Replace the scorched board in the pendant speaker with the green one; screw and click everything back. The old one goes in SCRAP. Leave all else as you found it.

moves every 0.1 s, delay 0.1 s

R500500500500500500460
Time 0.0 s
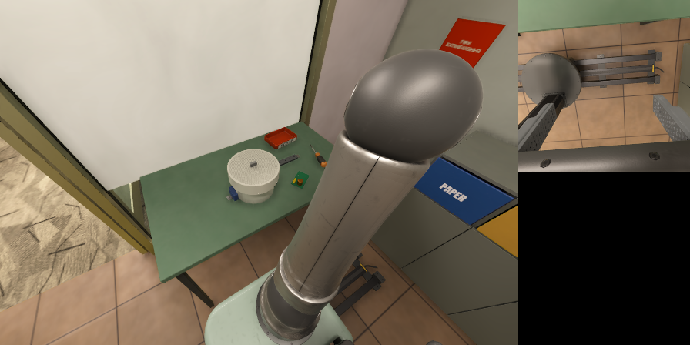C547 R579622358500600500587500550110e532524292

R496501502500500500460
R489501504500500500460
R477502509500500500480
R465504515
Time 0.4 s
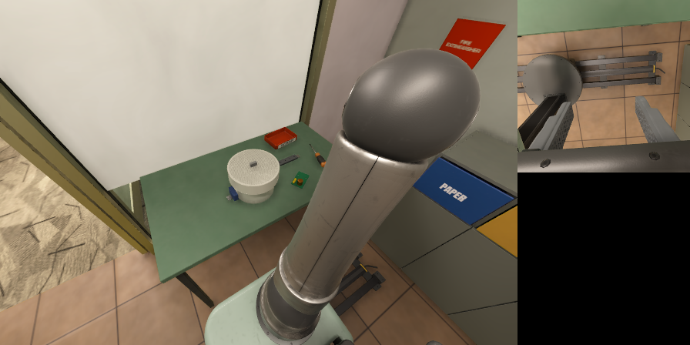C547 R576622360500600500587500550056e531524292

R456505519
R452505520
R451505520
R450506520
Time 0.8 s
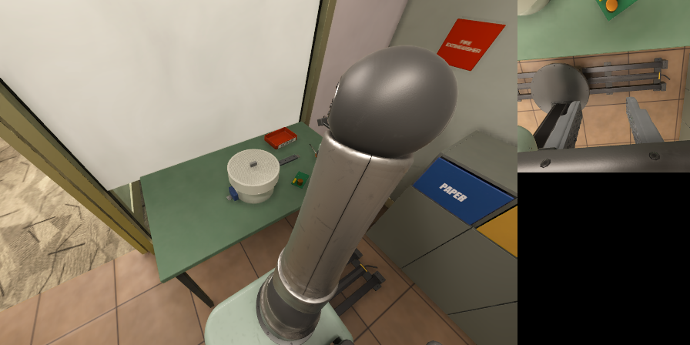C547 R554625369500600500587500550050e527523294

R451506520
R451506521
R450506521
R451506520
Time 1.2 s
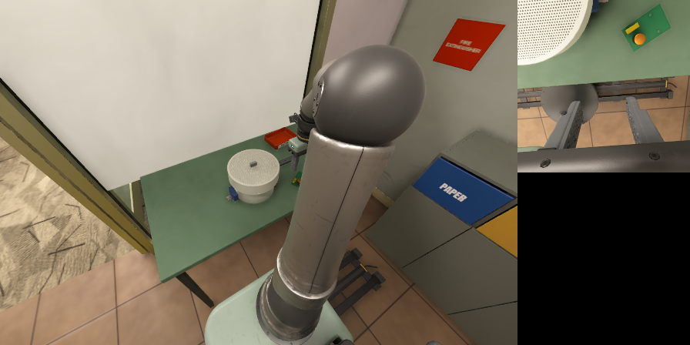C547 R535627377500600500587500550050e525524298

R451506520
R451505521
R450505521
R451506520
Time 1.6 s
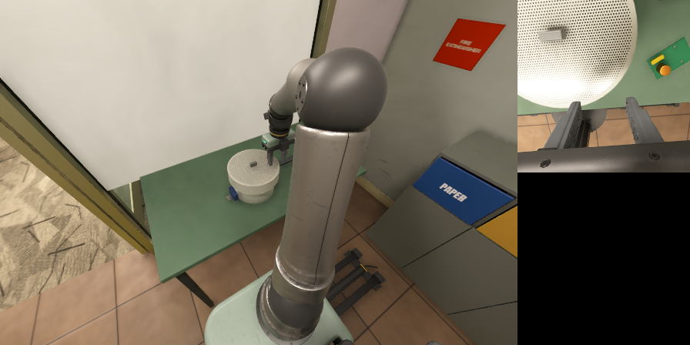C547 R513629386500600500587500550050e522527306

R453506520
R454505519
R463504515e492510519
R476503510
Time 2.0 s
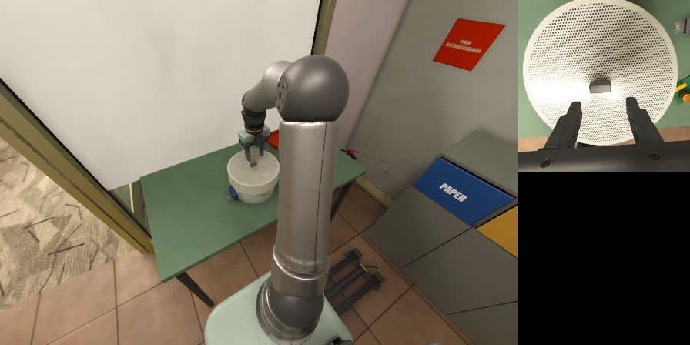C547 R491632395500600499587500550050e516532319

R488501505
hold
hold
R501500501
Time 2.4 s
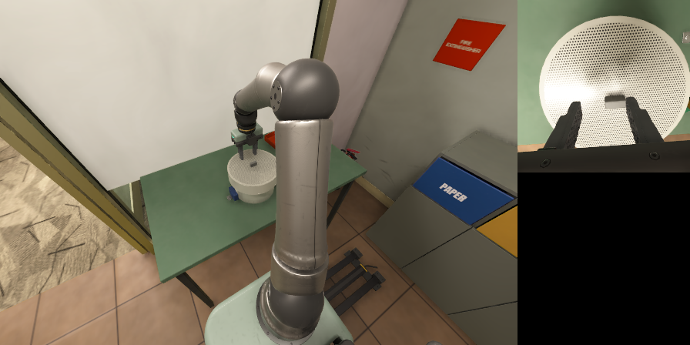C547 R488632397500600500587500550050e515533320

hold
R501501500
R505506498
R509512497
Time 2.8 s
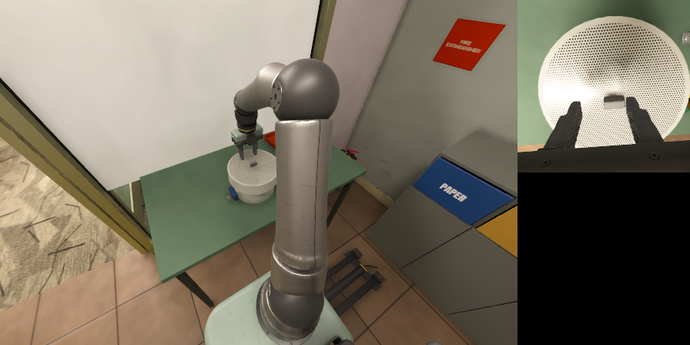C547 R488633397500600500587500550050e515534321

R511519497
R511523497
R507522498
R502516500
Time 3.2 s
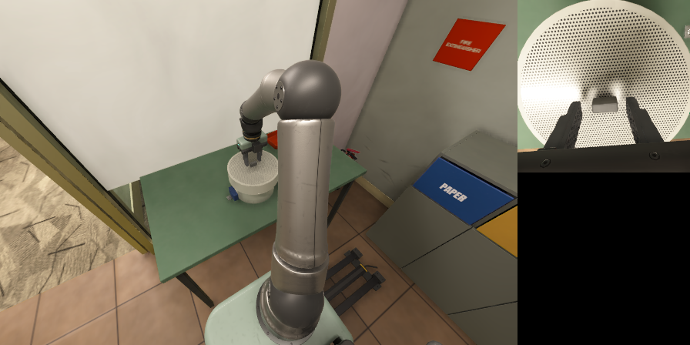C547 R493642395500600500587500550050e516535323

R500508500
R500502500
hold
R499500500501501500460
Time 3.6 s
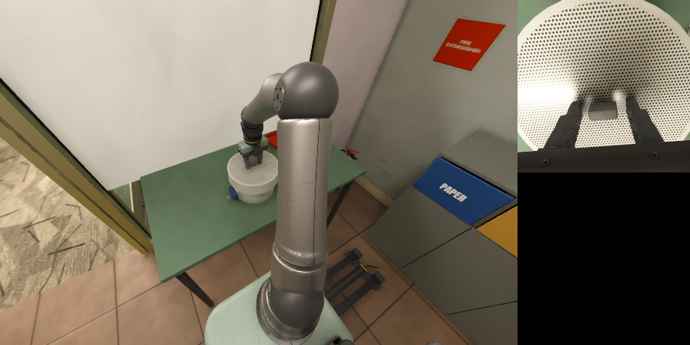C547 R493645395500600500587500550050e516536324

R500500500501501500460
R500499500500500500468
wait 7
R500495500
R500491500
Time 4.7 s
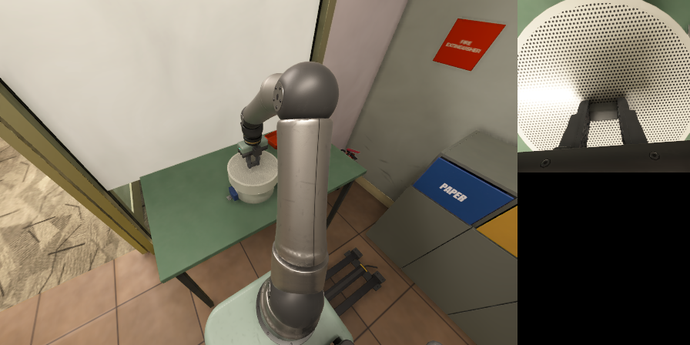C547 R493645395500600501587500549029e516535323

R500487500
R500484500
R500485500
R500481499
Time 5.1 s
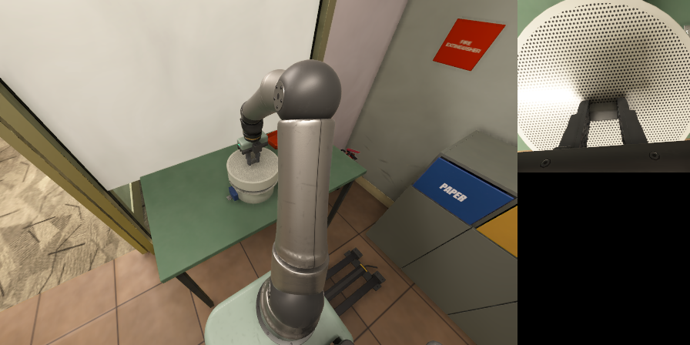C547 R492640395500600500587500549029e516534322

R497473499
R490469499
R474476496
R459487494
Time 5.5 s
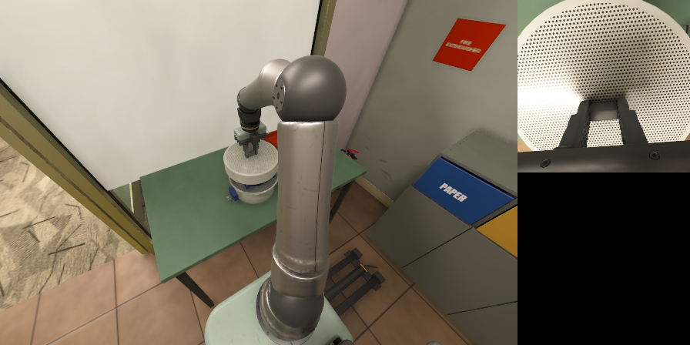C547 R489628395500600500587500549029e516532317

R451496493
R449501492
R448503492
R447503492
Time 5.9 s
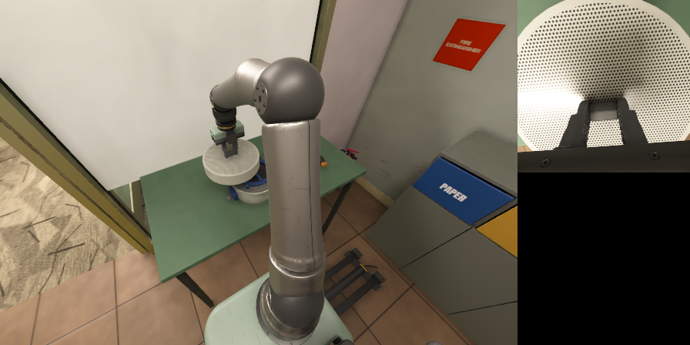C547 R468627392500600500587500549029e509532318

R447503492e481510512
R447503492
R448506492
R449510492
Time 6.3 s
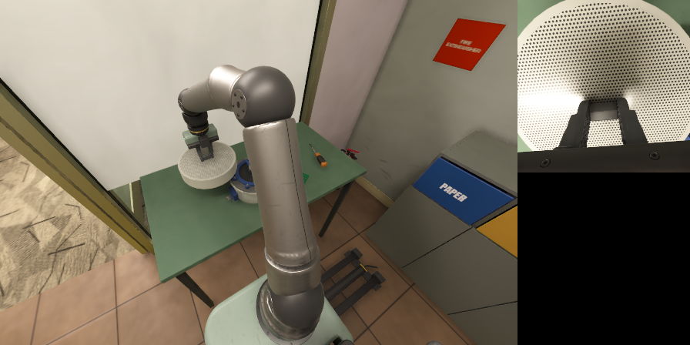C547 R444629389500600500587500549029e500537323

R454520493
R459530494
R462536494
R464538495
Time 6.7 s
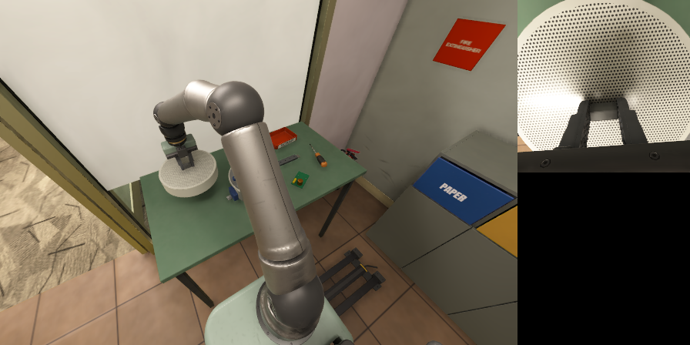C547 R425639386500600500587500549029e488544328

R466538495
R467539495
R476537496
R487533498
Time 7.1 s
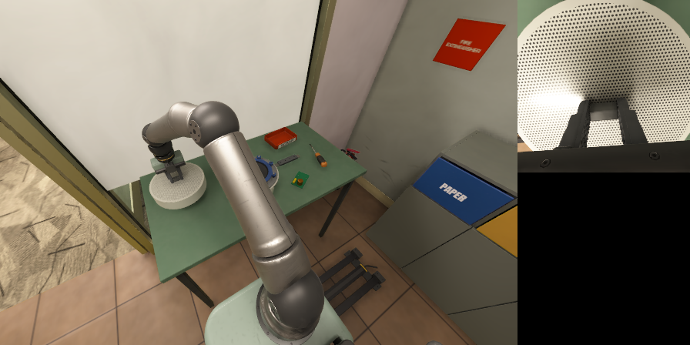C547 R409659383500600500587500549029e473558335

R495524500
R498516500
R500510499
R501508499500500500521
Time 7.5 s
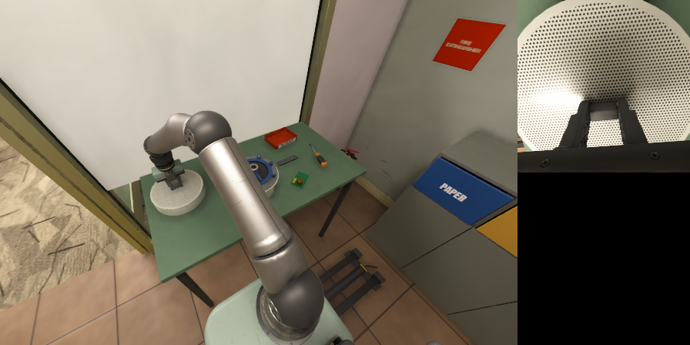C547 R407667383500600500587500549029e470562337

R500505500
hold
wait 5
R500501500
hold
